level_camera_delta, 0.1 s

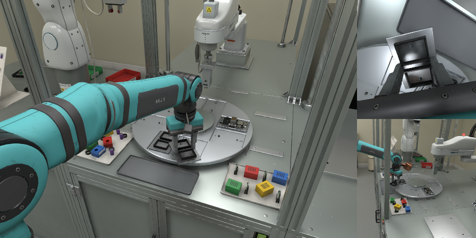R 18 564 703, 0 100 0, -95 0 -31, 52. Base. Camera 647, 0 54 84, 100 0 0

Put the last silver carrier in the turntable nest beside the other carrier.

R515502535500549500488 B500500500
